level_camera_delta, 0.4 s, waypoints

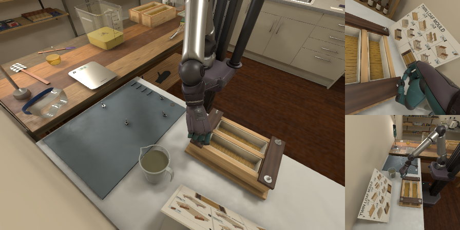R 124 511 334, 0 100 0, 28 0 -96, 9, tips 18 30 107, 18 62 108, 6 45 65, -10 42 57, -22 41 52. Base. Camera 625, 4 76 65, 100 -5 0

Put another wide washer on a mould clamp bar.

R500507500500500500491t500502498i501495498m500500500r500500500l500500500
